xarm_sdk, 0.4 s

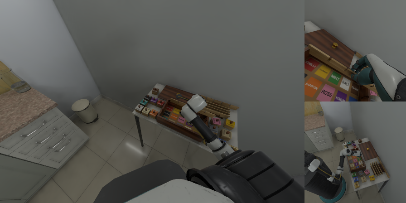R 403 -454 143, 11 -12 -99, 63 -76 16, 0, tips 15 40 124, 25 54 125, 5 55 125, -10 40 61, -19 35 58. Base. Camera 65 -33 699, 63 -23 -74, -35 -94 0
arm.set_servo_cartesian([402.8, -454.0, 142.7, 170.7, -0.4, 39.7])
arm.set_gripper_position(0)
arm.move_thumb(14.7, 40.5, 124.4)
arm.move_index(25.1, 54.3, 124.7)
arm.move_middle(5.4, 55.0, 125.1)
arm.move_ring(-9.5, 40.0, 61.4)
arm.move_little(-19.1, 35.1, 58.3)
base.move(0.0, 0.0, 0.0)

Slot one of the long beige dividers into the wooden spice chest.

arm.set_servo_cartesian([370.5, -380.7, 130.3, 171.6, -0.1, 39.6])
arm.move_thumb(19.9, 75.4, 105.8)
arm.move_index(20.7, 40.2, 118.3)
arm.move_middle(5.0, 39.3, 116.7)
arm.move_ring(-9.7, 40.2, 61.7)
arm.move_little(-18.4, 35.2, 58.4)
base.move(0.0, -0.1, 0.0)
